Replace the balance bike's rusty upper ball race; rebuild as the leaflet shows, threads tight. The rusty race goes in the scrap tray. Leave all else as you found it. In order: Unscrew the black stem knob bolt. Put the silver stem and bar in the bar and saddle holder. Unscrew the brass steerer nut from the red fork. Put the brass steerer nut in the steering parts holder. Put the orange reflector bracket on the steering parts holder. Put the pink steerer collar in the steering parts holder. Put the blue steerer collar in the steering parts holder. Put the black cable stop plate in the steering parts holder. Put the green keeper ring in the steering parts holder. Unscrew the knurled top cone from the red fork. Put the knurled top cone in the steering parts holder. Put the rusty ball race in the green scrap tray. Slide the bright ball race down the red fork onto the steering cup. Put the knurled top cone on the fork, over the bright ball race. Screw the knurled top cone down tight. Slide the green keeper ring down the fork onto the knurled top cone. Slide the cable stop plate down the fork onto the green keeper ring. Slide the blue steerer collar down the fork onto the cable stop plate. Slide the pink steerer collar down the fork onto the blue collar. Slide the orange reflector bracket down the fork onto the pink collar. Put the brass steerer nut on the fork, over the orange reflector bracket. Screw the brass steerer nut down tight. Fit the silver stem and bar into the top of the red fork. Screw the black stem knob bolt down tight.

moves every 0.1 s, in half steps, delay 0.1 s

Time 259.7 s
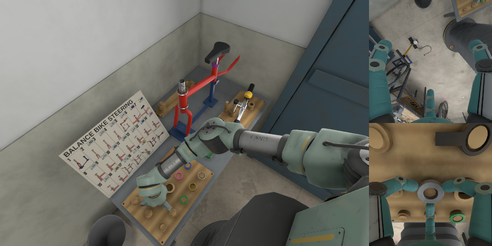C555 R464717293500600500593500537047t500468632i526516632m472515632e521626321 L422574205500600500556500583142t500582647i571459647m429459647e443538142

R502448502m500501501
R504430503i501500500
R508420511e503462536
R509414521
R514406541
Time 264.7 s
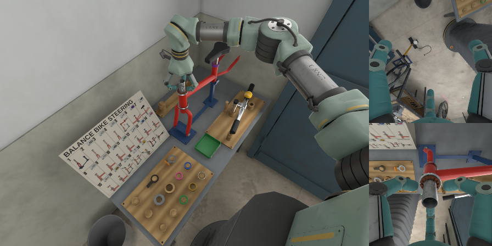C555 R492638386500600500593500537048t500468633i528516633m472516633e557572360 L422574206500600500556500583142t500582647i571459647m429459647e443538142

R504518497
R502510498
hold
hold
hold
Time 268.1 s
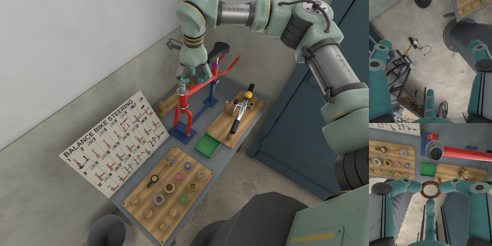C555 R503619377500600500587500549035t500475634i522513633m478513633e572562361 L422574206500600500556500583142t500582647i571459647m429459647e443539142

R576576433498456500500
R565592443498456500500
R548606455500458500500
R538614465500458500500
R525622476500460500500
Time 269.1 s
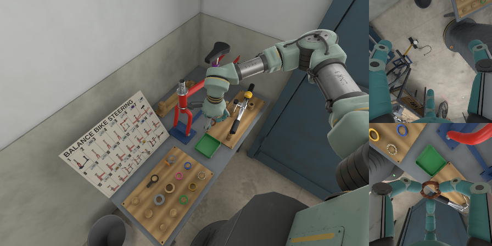C555 R522664360500600500543500590035t500475634i522513633m478513633e588581361 L423574206500600500556500583142t500582647i571459647m429459647e443539143

R507624493500466502500
R507618493500468500500
R505600493500474500500
R503580496500482500500
R503560496502490502500
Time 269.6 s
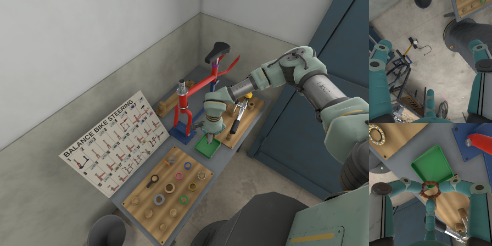C555 R523693359500600499518501598035t500475634i522513633m478513633e582593360 L423574206500600500556500583142t500582647i571459647m429459647e443539142

R504542497
R502524498
hold
hold
hold
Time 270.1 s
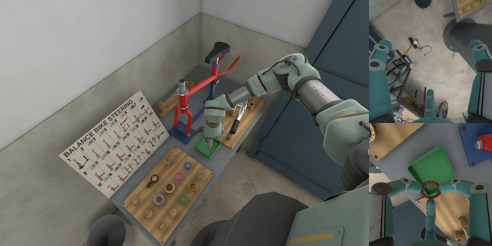C555 R523700358500600500515500599035t500475634i522513633m478513633e580599359 L423574206500600500556500583142t500582647i571459647m429459647e443539142

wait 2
R502506498
R504518497
R506536497
R506548497
R504550497500498500500
R504546497
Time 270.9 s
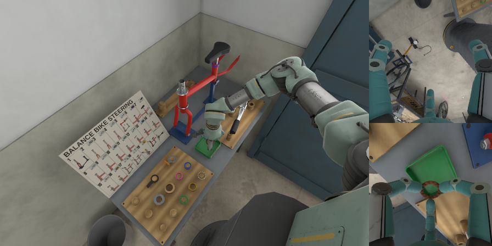C555 R524705358500600500515500599035t500475634i522513633m478513633e579602358 L423574206500600500556500583142t500582647i571459647m429459647e443539142

R502542498
R502538498e477520491
R502534500e479520491
R502530500
R502524498
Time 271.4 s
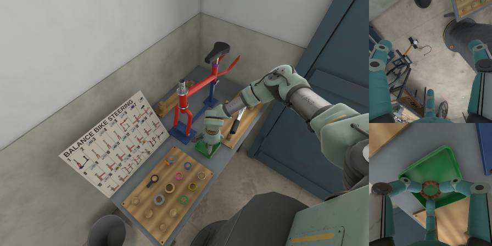C555 R524716358500600500514500599035t500475634i522513633m478513633e575607356 L423574206500600500556500583142t500582647i571459647m429459647e443538142

R502518498
hold
hold
hold
hold
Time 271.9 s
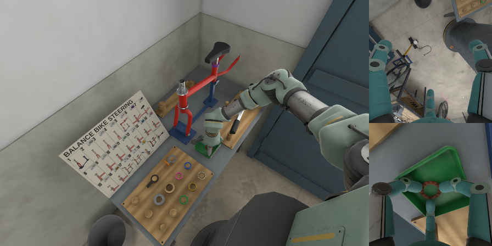C555 R524720358500600500515500599035t500475634i522513633m478513633e573610355 L423574206500600500556500583142t500582647i571459647m429459647e443539142

Ri477489484m521488485
Rt500509495i488494493m512493494
Rt500499500i500499500m501500500
Rt500498500i501500500m499501500
Rt500497500i503501500m498502500
Rt500497500i503502500m497502500
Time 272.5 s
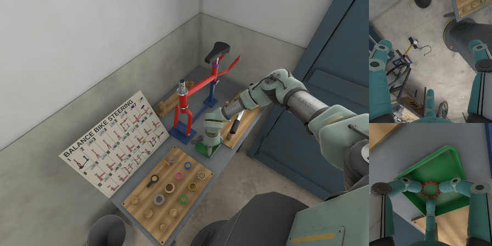C555 R524720358500600500514500599035t500474633i522513633m478513634e573610355 L423574206500600500556500583142t500582647i571459647m429459647e443539142

Ri502501500
hold
hold
R502492498
R502480500
R502462500
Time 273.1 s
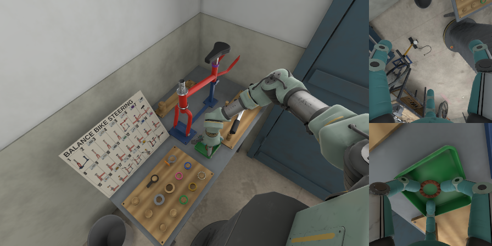C555 R524719358500600500514500599041t500471633i525514633m476515634e573610355 L423574206500600500556500583142t500582647i571459647m429459647e443539142

R502442500t500500499m500499499
R501432494500504500500t500497499i503502499m497501499
R498432486500510500500
R492446473500520500500t500497500
R488464457500530500500
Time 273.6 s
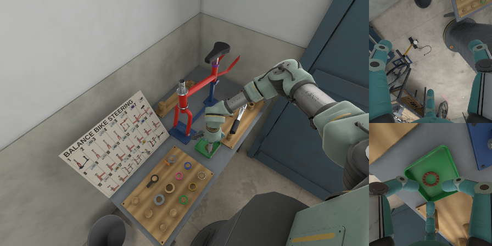C555 R524709358500600500517500599045t500469633i526515633m474515633e577603358 L423574206500600500556500583142t500582647i571459647m429459647e443538142

R485480448500540500500
R484494442498544500500
R484500442498546500500
R482502442500544500500
R484502440500544500500
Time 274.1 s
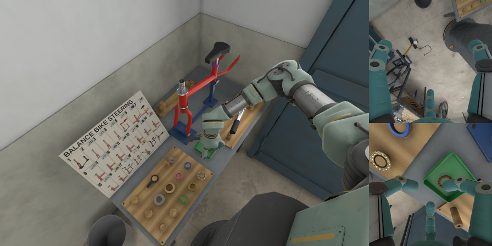C555 R520704346500600500546501589047t500468633i528516632m473516633e577603358 L422574206500600500556500583142t500582647i571459647m429459647e443539142

R484502440500544500500
R484504440500546500500
R484504440500546500500
R484502440500546500500
R484502440500546500500
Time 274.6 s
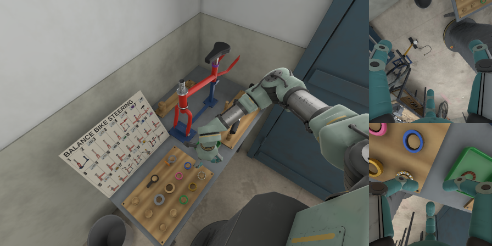C555 R516706333500600500573500568048t500468633i528516632m473516633e573609356 L423574206500600500556500583142t500582647i571459647m429459647e443538142

R484502442500544500500
R484504442500544500500
R487502451500538500500
R491502461498530500500
R495500476500518500500
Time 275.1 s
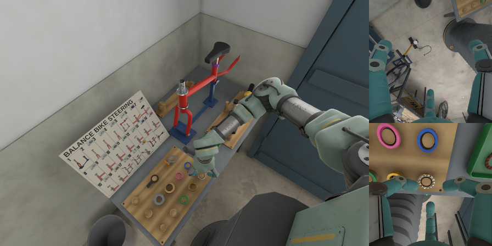C555 R512707321500600500591500542048t500468633i528516632m473516633e568616352 L422574206500600500556500583142t500582647i571459647m429459647e443538142

R498500488
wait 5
R502498502
hold
hold
hold
R502506500
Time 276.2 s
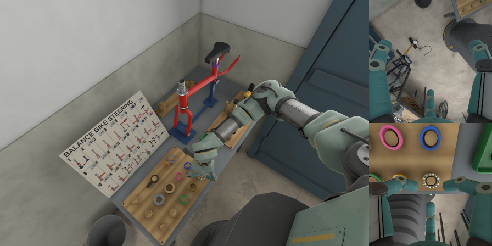C555 R512707319500600500593500537048t500468633i528516632m473516633e567617351 L422574206500600500556500583142t500582647i571459647m429459647e443539142

R502516500
R502530500
R502538500
R502536500
R502528500
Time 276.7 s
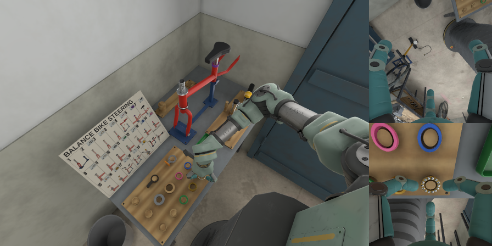C555 R512711319500600500593500537048t500468633i528516632m473516633e566620350 L422574206500600500556500583142t500582647i571459647m429459647e443539142

R502518500
R502514500
hold
hold
hold
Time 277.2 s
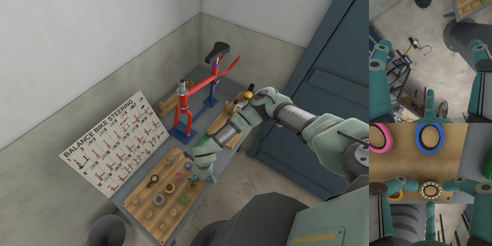C555 R512716319500600500593500537048t500468633i528516632m473516633e566622348 L422574206500600500556500583142t500582647i571459647m429459647e443538142

R502498500t500504500i496498500m504498500
Rt500511500i490494500m510494500
Rt500511500
Rt500506500i496498500m505497500
Rt500501498i497499498m503498497
Rt500503497i495497496m506497496
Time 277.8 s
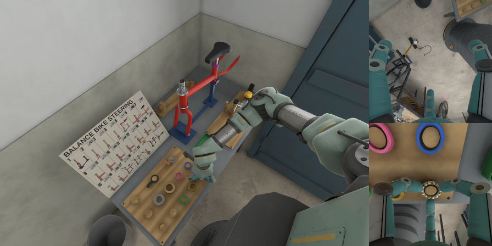C555 R512716319500600500593500537035t500475634i523513634m478513634e566622348 L422574205500600500556500583142t500582647i571459647m429459647e443538142

hold
Ri494497497
Rt500504498m507497497
Rt500505497i493496496m507497496
Ri492496496m508496496
Rt500506497i491495495m509496495
Ri490495495m510495495
R502490500t500507496i490494494m510495494
R502480500t500508496i489494494m511495494
R502466500i488493493m512494493
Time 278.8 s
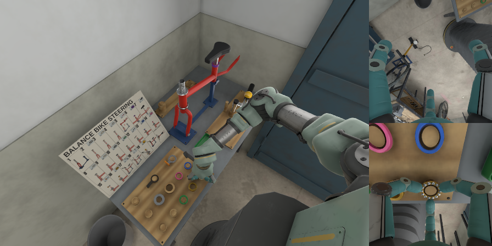C555 R512716319500600500593500537035t500475633i523513633m478512633e566622348 L422574206500600500556500583142t500582647i571459647m429459647e443538142

R502454500i487493493m513494493
R502440502t500509495i487493492m513493492
R499426504t500510495i486492492m514493492
R498414512498500500500t500510494i485492491m515493491
R495402523
